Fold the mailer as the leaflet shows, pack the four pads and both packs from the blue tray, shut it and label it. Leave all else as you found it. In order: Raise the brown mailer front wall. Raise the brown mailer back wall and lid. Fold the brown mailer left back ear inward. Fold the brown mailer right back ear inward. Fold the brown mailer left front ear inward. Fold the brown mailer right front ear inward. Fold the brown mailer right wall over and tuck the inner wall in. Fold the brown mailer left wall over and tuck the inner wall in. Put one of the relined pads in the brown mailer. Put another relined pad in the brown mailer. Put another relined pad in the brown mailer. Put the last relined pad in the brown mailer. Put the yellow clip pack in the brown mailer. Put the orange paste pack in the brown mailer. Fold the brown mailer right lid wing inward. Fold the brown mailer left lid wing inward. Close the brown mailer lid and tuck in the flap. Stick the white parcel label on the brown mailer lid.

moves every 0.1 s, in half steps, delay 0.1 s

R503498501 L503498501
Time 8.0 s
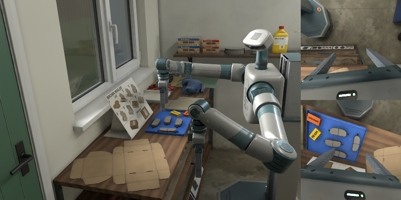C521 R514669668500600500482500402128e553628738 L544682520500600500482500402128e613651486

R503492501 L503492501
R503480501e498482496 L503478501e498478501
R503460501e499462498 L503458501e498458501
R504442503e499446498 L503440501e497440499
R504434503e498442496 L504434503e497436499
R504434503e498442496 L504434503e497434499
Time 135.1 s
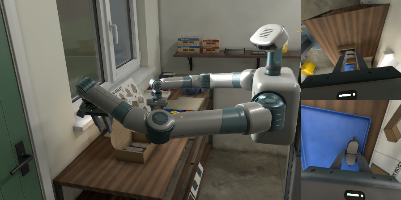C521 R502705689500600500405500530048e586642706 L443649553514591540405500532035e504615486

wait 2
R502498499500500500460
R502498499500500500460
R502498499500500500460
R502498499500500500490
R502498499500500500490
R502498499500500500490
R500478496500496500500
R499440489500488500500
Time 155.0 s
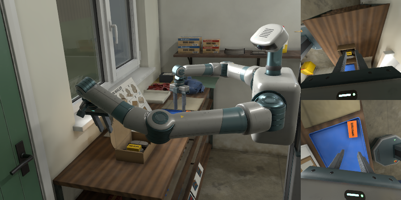C521 R541690704499600499575500434054e624629725 L443649553514591540405500533035e504615486

R576502590502462499500
R549500557
hold
R504498505
hold
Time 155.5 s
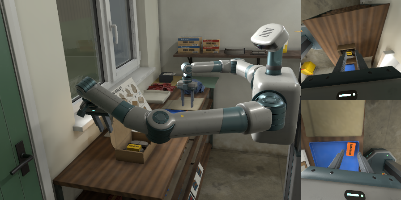C521 R555691720500600499588500453054e640626727 L443649553514591540405500532035e504615486

hold
hold
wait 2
R500496496
hold
hold
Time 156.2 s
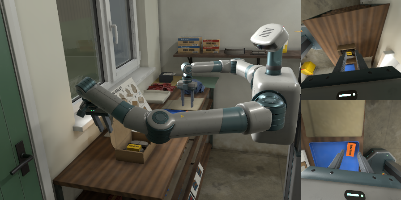C521 R554691720500600500588500453054e640626727 L443649553514591540405500532035e504615486

R501498497
hold
hold
R501518497500500500494
R501536497
R502554495
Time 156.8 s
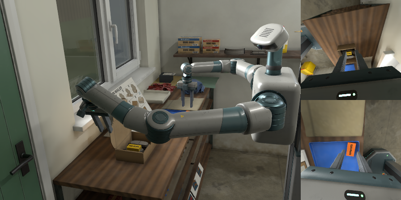C521 R554692720500600500588500453048e640626727 L443649553514591540405500532035e504615486

R503558496
R501550497
R501540497
R501524497
R501512497
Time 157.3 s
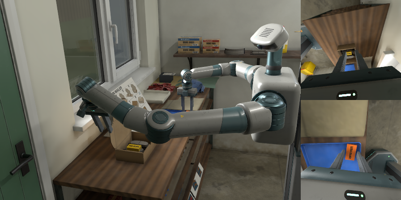C521 R554702720500600500588500453048e639629727 L443649553514591540405500532035e504615486

R494502501
R485498505
R485496505
R491498504
R502504499
